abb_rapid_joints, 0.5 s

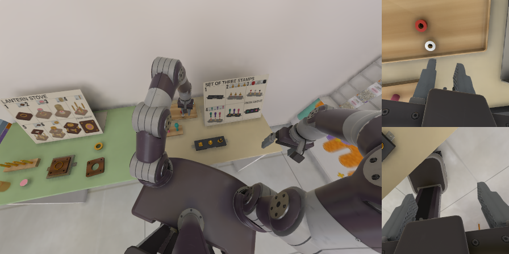R joints 16 -8 13 128 1 47 -16, 303 -255 276, 1 1 -100, 0 -100 -1, 94. L joints 5 41 21 87 1 31 3, 490 225 73, 0 -1 -100, 15 -99 1, 29. Torso joints 783. Base. Camera 5 23 782, 47 17 -87, 33 -94 0
T_ROB_R: MoveAbsJ [15.9,-8.2,13.2,127.7,0.7,46.7,-16.4], vmax, fine, tool0;
T_ROB_R: g_MoveTo 94.0;
T_ROB_L: MoveAbsJ [5.2,40.6,21.3,86.9,1.2,31.0,2.7], vmax, fine, tool0;
T_ROB_L: g_MoveTo 29.0;
Set_torso [782.5];
Set_base [0.0,0.0,0.0];

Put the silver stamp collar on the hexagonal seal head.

T_ROB_R: MoveAbsJ [15.8,-8.2,13.2,127.7,0.6,46.7,-16.2], vmax, fine, tool0;
T_ROB_L: MoveAbsJ [8.7,44.8,20.3,82.5,0.1,32.0,2.2], vmax, fine, tool0;
